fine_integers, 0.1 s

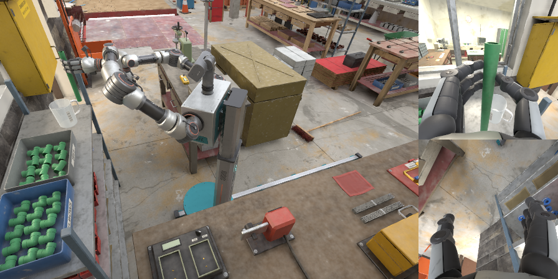R 660 -119 301, 0 0 -100, 0 100 0, 126, tips 0 -75 145, 23 74 147, 0 74 147, -23 74 147. L 731 232 625, 93 36 0, 36 -93 0, 19, tips 0 21 144, 23 -16 146, 0 -16 146, -23 -16 146. Base. Camera -298 1070 1143, 22 -71 -67, -95 -32 4
65965,-11940,30104,-7,-31416,1,12610,0,-7530,14509,2303,7363,14674,0,7363,14674,-2303,7363,14674,73126,23190,62536,-20173,-3800,-20231,1885,0,2091,14371,2303,-1563,14626,0,-1564,14629,-2303,-1563,14620,0,0,0

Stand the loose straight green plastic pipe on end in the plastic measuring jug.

65994,-11959,30086,-7,-31414,-1,12610,0,-7528,14510,2303,7360,14675,0,7360,14675,-2303,7360,14675,73786,23132,62531,-20174,-3798,-20230,391,0,-412,13267,2303,-152,14115,0,-153,14115,-2303,-112,14062,1,1,-1
